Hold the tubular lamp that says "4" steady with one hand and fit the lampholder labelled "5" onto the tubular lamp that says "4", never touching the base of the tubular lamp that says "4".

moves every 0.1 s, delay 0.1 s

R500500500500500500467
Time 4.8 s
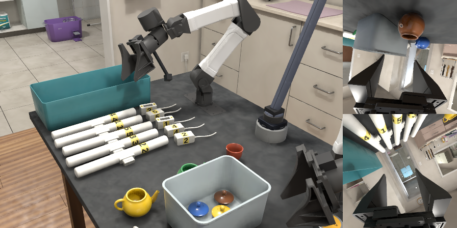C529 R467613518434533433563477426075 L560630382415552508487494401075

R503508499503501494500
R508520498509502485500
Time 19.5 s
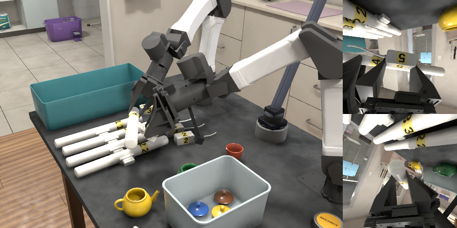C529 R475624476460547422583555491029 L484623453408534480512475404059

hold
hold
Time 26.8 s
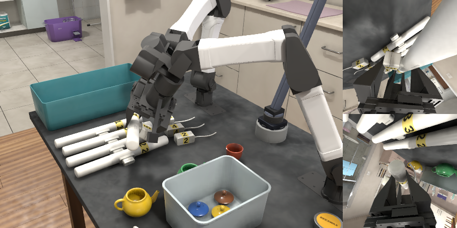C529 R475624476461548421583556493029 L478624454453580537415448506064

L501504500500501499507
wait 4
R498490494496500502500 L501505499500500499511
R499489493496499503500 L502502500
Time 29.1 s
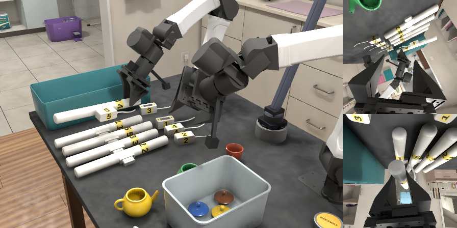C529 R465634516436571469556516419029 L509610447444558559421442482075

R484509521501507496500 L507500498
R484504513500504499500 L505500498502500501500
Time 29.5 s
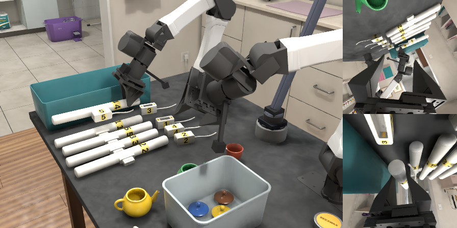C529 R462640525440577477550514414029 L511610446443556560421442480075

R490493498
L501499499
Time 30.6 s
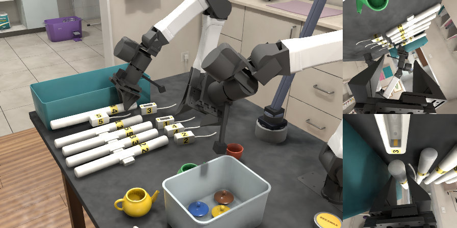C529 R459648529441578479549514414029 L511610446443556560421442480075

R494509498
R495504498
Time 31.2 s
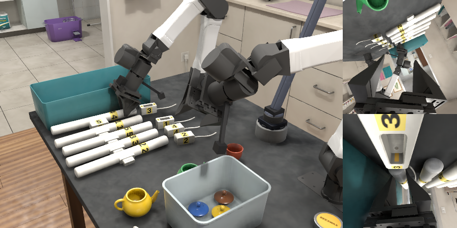C529 R458652529440577478549514414029 L511610446443556560421442480075

R502501501500500500509
R505492502
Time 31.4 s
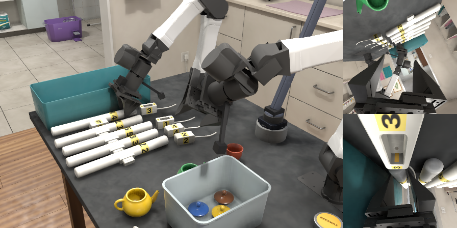C529 R459652529440577478549514414038 L511610446443556560421442480075

R510480502499501501500
R516467502499501503500
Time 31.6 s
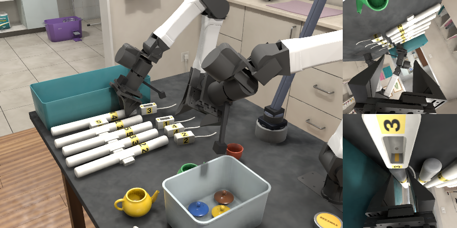C529 R460650529440577478549514414038 L511610446443556560421442480075

R520458502498500505500
R521452499496499509500
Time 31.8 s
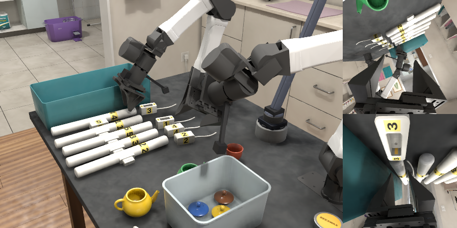C529 R464642529438575478549515414038 L511610446443556560421442480075

R519451497493498512500
R516456495492498512500
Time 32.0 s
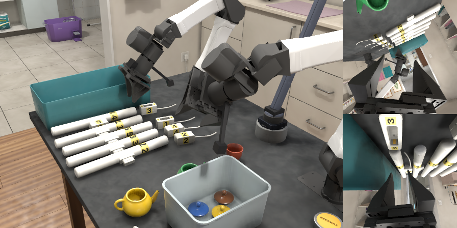C529 R468633529433569474549515414038 L511610446443556560421442480075

R514462495493499511500
R512470494494499509500
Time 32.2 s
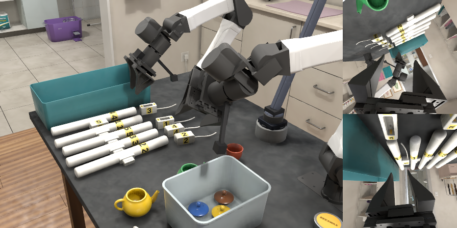C529 R470626528428563470548514414038 L511610446443556560421442480075

R509476495495499508500
R505484498
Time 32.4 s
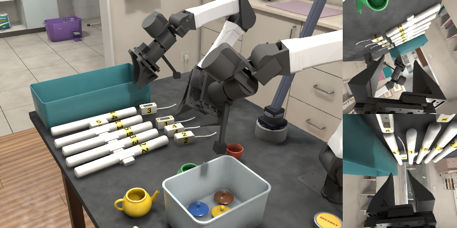C529 R472621527425558468548514414038 L511610446443556560421442480075

hold
R501497500
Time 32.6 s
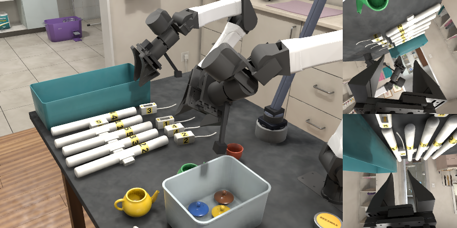C529 R473620527425557467548514414038 L511610446443556560421442480075

hold
hold
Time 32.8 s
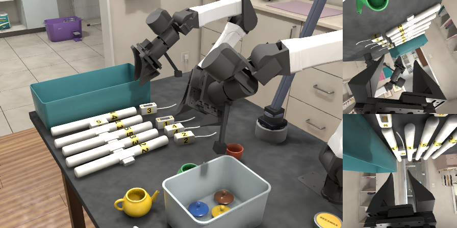C529 R473620527425557467548514414038 L511610446443556560421442480075

hold
hold
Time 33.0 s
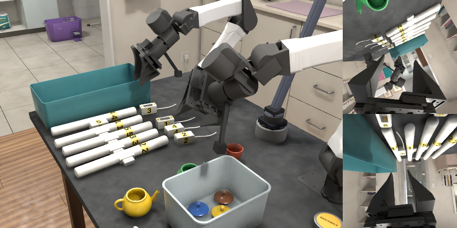C529 R473619527425557467548514414038 L511610446443556560421442480075

hold
hold
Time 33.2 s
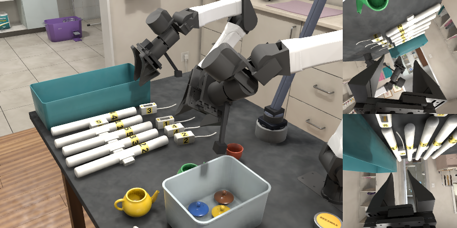C529 R473619527425557467548514414038 L511610446443556560421442480075

hold
hold
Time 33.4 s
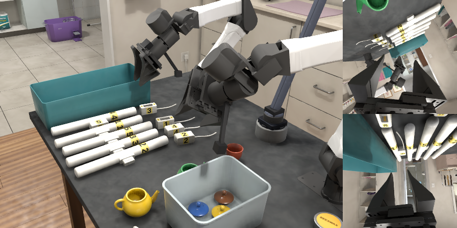C529 R473619527425557467548514414038 L511610446443556560421442480075

done
